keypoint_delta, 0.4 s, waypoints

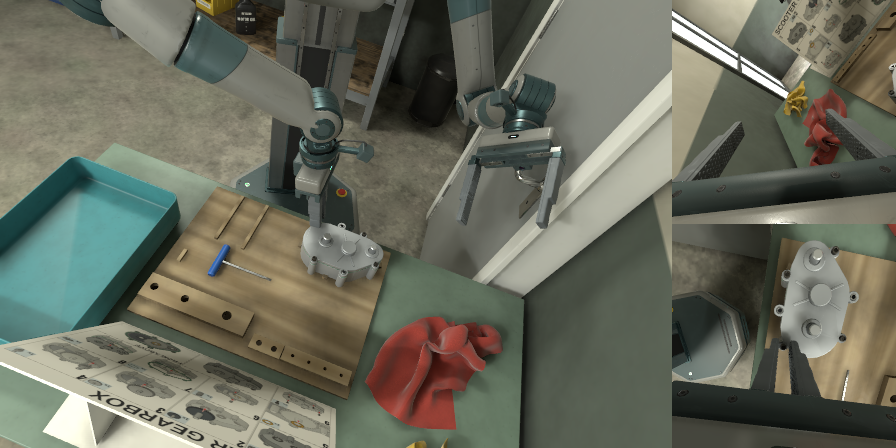R 82 678 517, 13 99 -6, -30 -2 -96, 16. L 375 489 413, -28 36 -89, -57 68 46, 128. Base. Camera 757, 14 79 59, 98 -18 0

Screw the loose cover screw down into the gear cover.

R517498494438502511501503521 L500500500500501501500501501 B500500500
